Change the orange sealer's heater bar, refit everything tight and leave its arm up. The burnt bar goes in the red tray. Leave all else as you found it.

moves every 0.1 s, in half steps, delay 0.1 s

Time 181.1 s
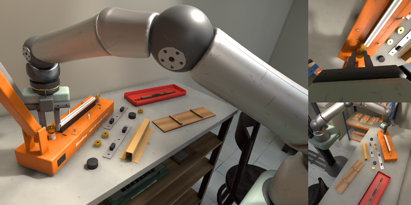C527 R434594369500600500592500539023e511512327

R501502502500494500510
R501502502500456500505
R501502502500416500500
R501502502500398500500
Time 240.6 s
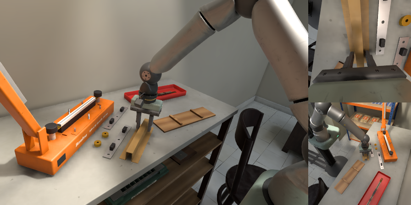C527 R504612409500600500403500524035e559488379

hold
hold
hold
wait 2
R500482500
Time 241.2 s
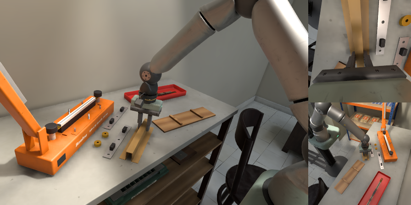C527 R504612409500600500403500524022e559488380

R496460501
R475442502
R453434505
R434440509
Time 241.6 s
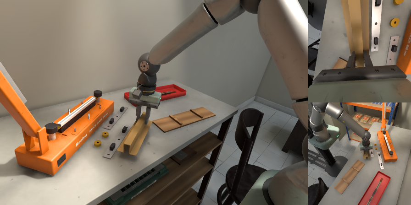C527 R500602409500600500403500524022e561485377

R420452511
R411464512
R409468511
R409468511
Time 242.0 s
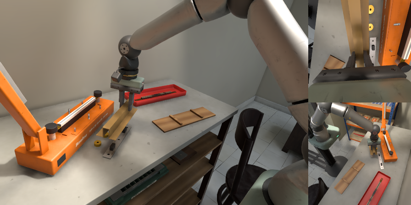C527 R482592412500600500403500524022e554488377

R409470511
R410472513
R408474514
R410482513
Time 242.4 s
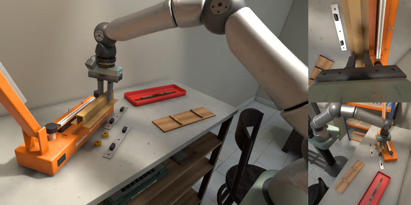C527 R462585414501600500403501524022e541500377

R420494511501502502500
R447508507
R473518504
R491514504
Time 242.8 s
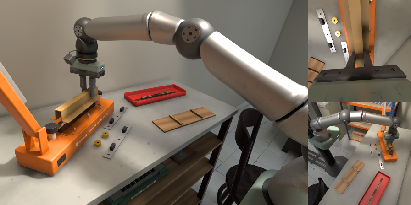C527 R447585416500600500403500525022e528517375

hold
hold
hold
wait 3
R500508500
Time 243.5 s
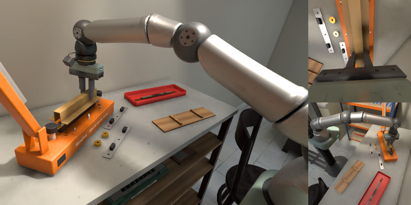C527 R446587417500600500403500525022e527519375

R500518500
R500524500
R500524500
R500524500
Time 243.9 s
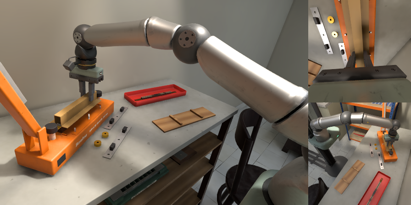C527 R446591417500600500403500525023e526520376

R500526500
R500526500
R500520500
R500510500
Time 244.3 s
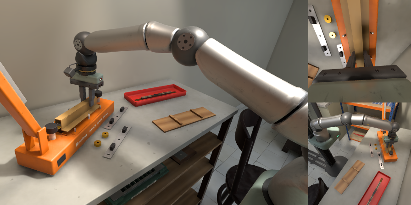C527 R447596417500600500403500525023e526522376

R500504500
hold
hold
R500504500499500498512
